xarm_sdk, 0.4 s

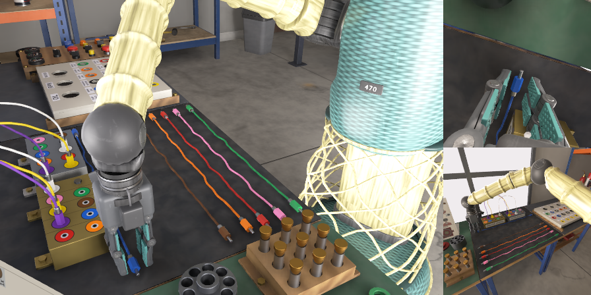R 914 -105 35, 1 0 -100, 93 -36 1, 31. Base. Camera 1183 324 531, -66 -56 -51, -65 76 0
arm.set_servo_cartesian([914.1, -105.1, 34.8, 179.5, -0.1, 69.1])
arm.set_gripper_position(236)
base.move(0.0, 0.0, 0.0)

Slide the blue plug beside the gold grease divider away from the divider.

arm.set_servo_cartesian([913.8, -104.7, 20.0, 179.4, -0.2, 68.6])
